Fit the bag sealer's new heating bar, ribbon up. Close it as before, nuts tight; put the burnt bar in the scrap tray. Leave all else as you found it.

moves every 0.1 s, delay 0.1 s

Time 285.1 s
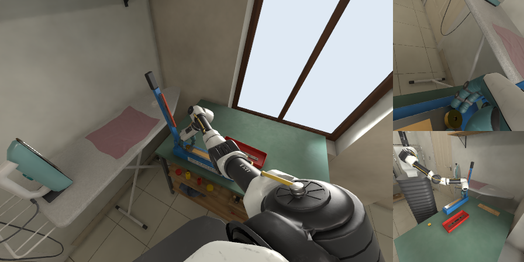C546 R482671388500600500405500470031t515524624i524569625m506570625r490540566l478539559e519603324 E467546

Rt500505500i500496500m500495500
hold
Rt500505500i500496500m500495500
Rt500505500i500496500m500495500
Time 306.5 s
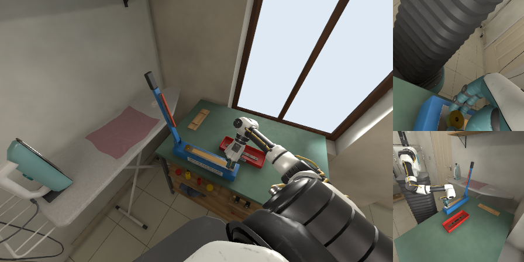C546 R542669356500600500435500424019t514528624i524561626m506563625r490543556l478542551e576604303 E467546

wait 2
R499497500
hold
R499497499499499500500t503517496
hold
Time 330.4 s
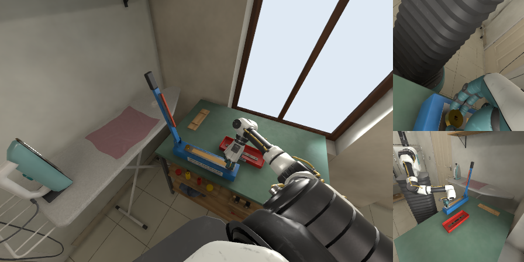C546 R542671357499600500436499423020t515529624i524564625m506564625r490540563l479539557e574606303 E467546

R499498499500532500500r500500497l500500498
R500498499500544500500
R500498499500550500500r500501497l500501498
R499498500500550500500t501514496i499494498m500492497l500501498
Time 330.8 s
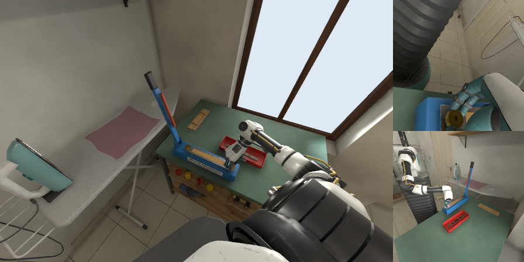C546 R542671357500600500413500451020t515529624i524563625m506564625r490540560l479540554e585599300 E467546

R499498500500546500500t502515495i499493498m500491496r500501498l500501498
R500499500501543500500t502517495m500490496r500501498l500501498
R500499500501539500500
R500498500501532500500i498492498r500501499
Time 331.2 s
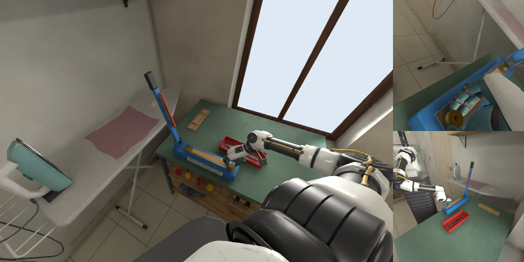C546 R542671357500600499401500511019t514529624i524563625m506564625r490541557l478541552e598581297 E467546

R499498500500527500500t502516496r499501499
R499499500500524500500
R499498500501523500500
R499498500501524500500t501511497i499495499m500492498r500501499
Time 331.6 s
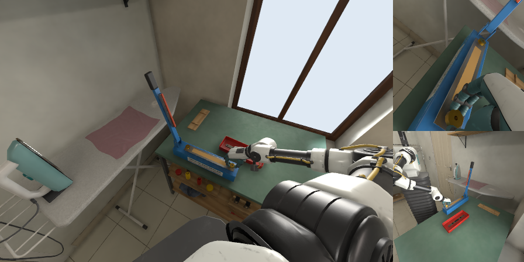C546 R542671357500600499412500547019t515529624i523563625m506564625r490542556l478542551e601575295 E467546

R499498500500526500500t501513496i499493498m500492497
R499498500500528500500m500491497
R499499500500532499500t501511497i499495498m500493497r500501500
R499499500501540499500t501512497i499494498m499492497
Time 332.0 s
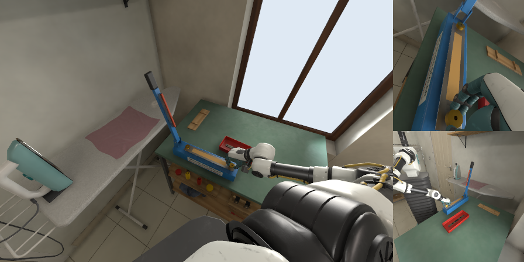C546 R542671357499600500432500574020t515529624i524564625m507564626r490543556l478542551e602582285 E467546

R499498500501549500500t500511497i499495498
R499498500501553500500m499493497
R499498500500553500500
R499498500500553499500
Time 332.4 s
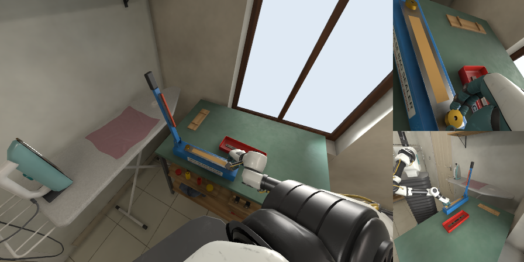C546 R542671357499600500484499599020t515529624i524564625m506564626r490543556l478542551e594601271 E467546

R499498500500553499500
R499498500500553499500
R500498500499550499500t501512497
R500498500499545499500t501514496i499494499m500492497
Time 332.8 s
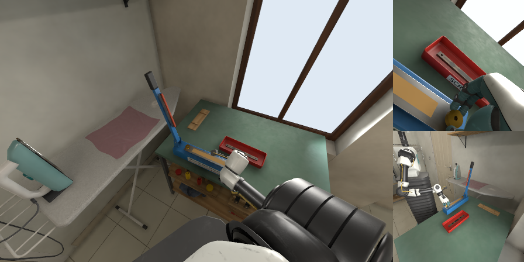C546 R542671357499600501552500586020t515529624i523564625m506564625r490543556l478542551e570622265 E467546

R500498500500535499500t501513496
R499498499500519499500t501512497i499495499m500493497
hold
R500498499
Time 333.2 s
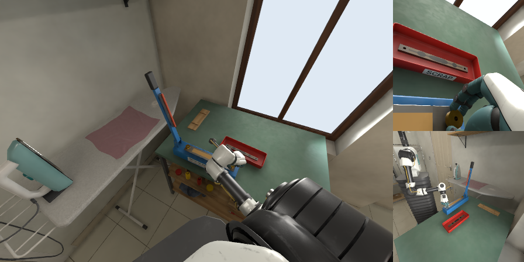C546 R542671357500600501585500552020t514528624i523563625m506564625r490543556l478542551e556628270 E467546

R500498499500500500500
hold
hold
R499498499500498500500t501510498i500496499m500494498
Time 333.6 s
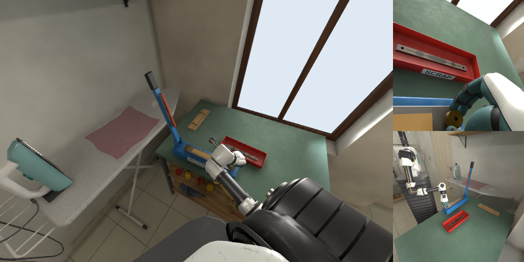C546 R542671357500600501586500552020t514528624i523563625m506564625r490543556l478542551e555628270 E467546

R499498499500495500500t500504499i500498499m500497499
R500498499500487500500t500499500i500501500m500501500
R500498500500477500500t500497500i499503500m500503500
R500498500500462500500t499496500i499505500m500505500
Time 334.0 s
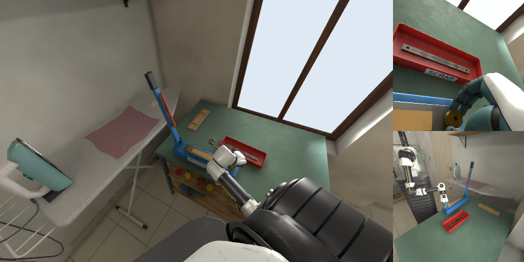C546 R542671357500600500579500561022t515527625i524564625m506564626r490543556l478542551e557628269 E467546

R499499500500449500500t499497500i500504500
R499499499500441500500
R499499499500439500500i500502500m500502500r500499502l500500502
R498499499500439500500i500501500r500498506l500499503
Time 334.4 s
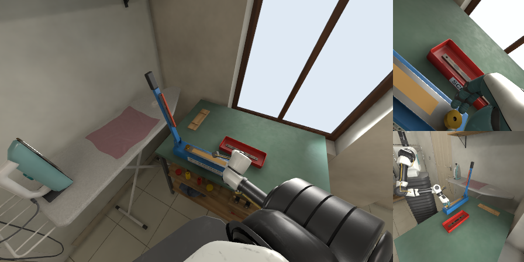C546 R543671357501600500526500597030t514523625i523568625m506569626r490543556l478542551e577618266 E467546

R498499500500439501500t501501500r500498504l501497504
R497498500500446501500r500498507l501498505
R498498500500452501500l500500503
R498498500500460501500r500499505l500500503
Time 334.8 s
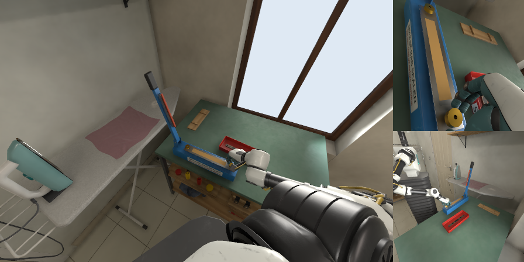C546 R542671357500600500453500588031t515524625i523569625m506570626r490540562l479539556e599593276 E467546

R499498501500468501500r500500502
R499498501500473500500l501499502
R499498500500476500500
R500498500500477500500
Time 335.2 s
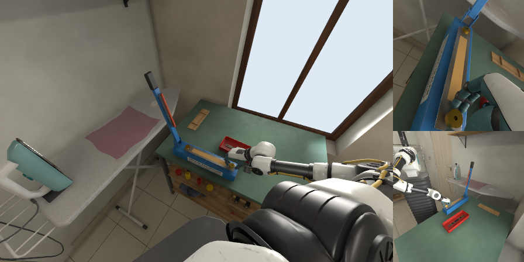C546 R542671357500600500421499561030t515524625i523569625m506570626r490540566l479539559e602579288 E467546

R500498500500477500500
R499498499499476499500
R497498498499475500500
R497498498499471500500
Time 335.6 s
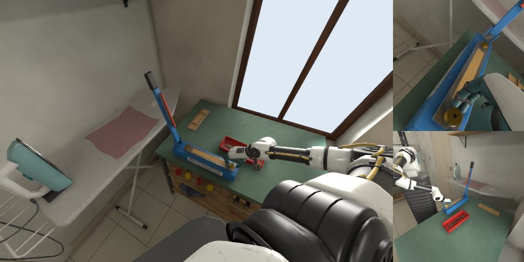C546 R543671357500600500406500534030t515524625i523569625m506570626r490540566l479539559e601574296 E467546

R498498499500463500500
R498498499500456500500
R498499499500452501500
R498499499499452500500
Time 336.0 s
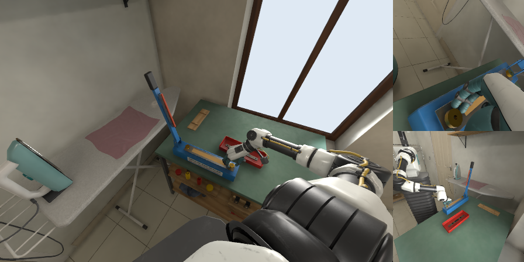C546 R542671357500600500401500486030t515524625i523569625m506570626r490540566l479539559e595586297 E467546

R499499499500452499500
R499499499500454499500
R500499499500463499500
R500499499499479499500
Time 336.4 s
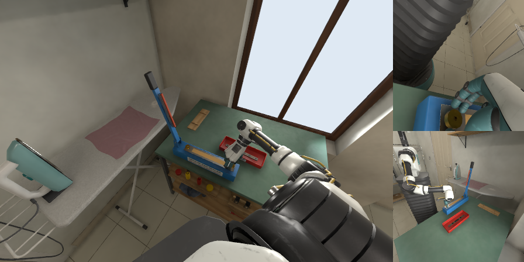C546 R542671357498600500427499431030t515524625i523569625m506570626r490540566l479539559e580602301 E467546

hold
hold
R500499499
Rt500505500i500496500m500495500
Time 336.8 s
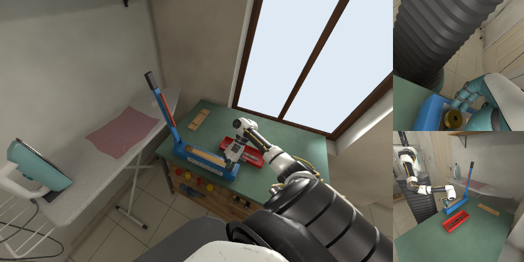C546 R542671357499600499436499423030t515524625i523569625m506570626r490540566l479539559e574606304 E467546

Rm500494500
Rt500505500i500495500
Rt500500499i500495500m500494500
Ri500495500m500494500
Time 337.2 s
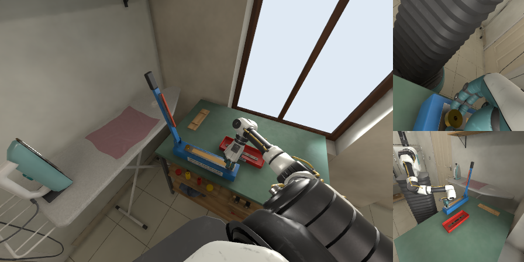C546 R542671357499600499436499423022t515527625i523565625m506565626r490540566l479539559e574606304 E467546

Rt500501500i500499500m500499500
Rt500509498i500498499m500498498
Rt501516497i499495498m500495497r500500497l500501498
Rt502520494i499492497m500492496l501500497
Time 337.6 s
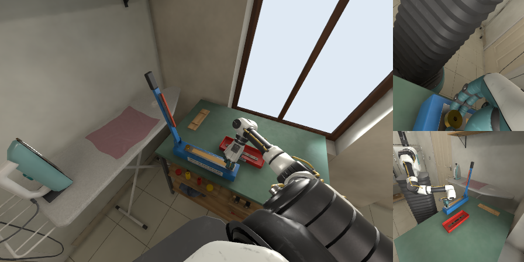C546 R542671357499600499436499423021t515527624i524564625m506563626r490540566l479539559e574606304 E467546

R500498499500508500500t502518495r500500497
R500498499500517500500i499491497m499491496r500500497l501501498
R500498499501532499500r500500497l501500498
R500498499501543499500t503517495l500500498
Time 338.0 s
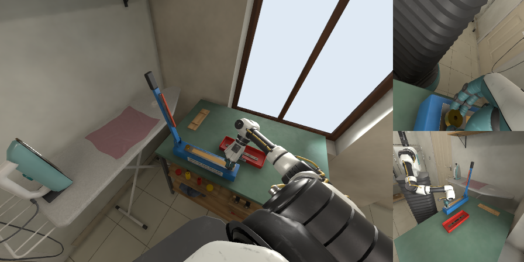C546 R542671357500600499426499433019t514529624i524564625m506563625r490540562l479540556e577604303 E467546

R500498499500549500500r500500497l500500498
R500498499500550501500
R500498499500547500500r500501497l500501498
R500498499501544500500
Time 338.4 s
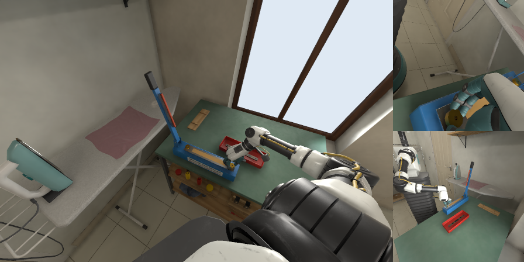C546 R542671357500600499401500489019t514529624i524564625m506563625r490540559l479540553e592590297 E467546

R500499499501539500500
R499498499501533500500t504516495r499501499l500501499
R499498500500528500500
R499498500500524500500
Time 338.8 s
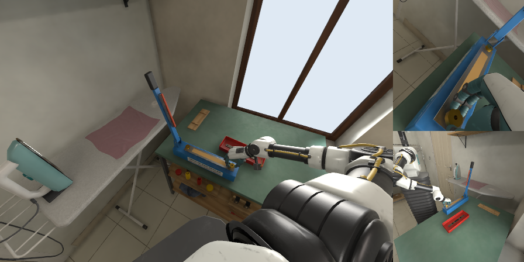C546 R542671357500600500407500537019t515530624i524564625m506563625r490541557l478541552e600575297 E467546

R499498499500523500500i498490497r500501499l500501499
R498498498501523500500
R498498498501526500500
R498498499501528500500
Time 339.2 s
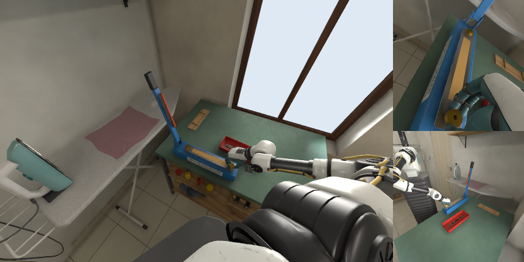C546 R542671357500600500423500563019t516530624i524564625m506563625r490542556l478542551e602578290 E467546

R498498499500532500500
R498498499500540500500
R498498500500549500500
R498498500501553500500
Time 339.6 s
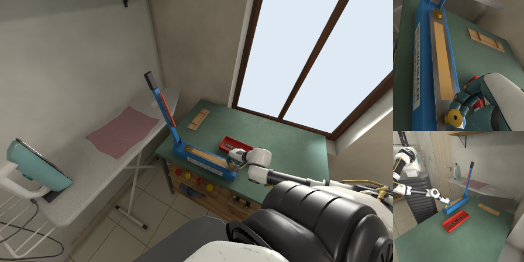C546 R542671357500600500458500591019t516530624i524564625m506563625r490542556l478542551e600589279 E467546

R498498500501553500500
R498498500500554500500
R498498501500554499500t501517495m500493497r500501500
R498498501499553499500
